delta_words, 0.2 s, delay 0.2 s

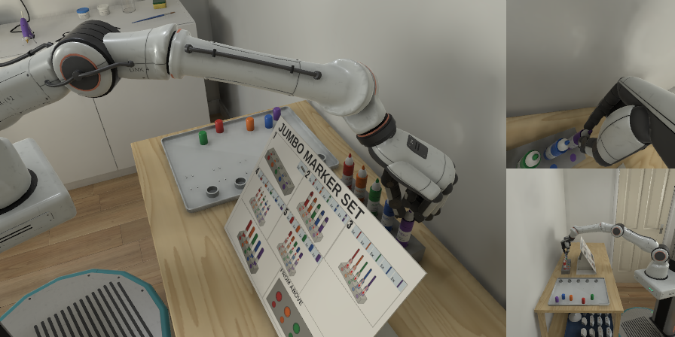R 267 581 549, 2 100 -1, 92 -2 -38, 4, tips 22 47 176, 23 80 178, 9 64 89, -14 61 80, -31 59 72. Base. Camera 715, -4 64 77, 100 6 0

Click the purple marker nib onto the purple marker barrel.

R down 2 tipaway 0 open 5t500497500i500503500m500501500r500500500l500500500
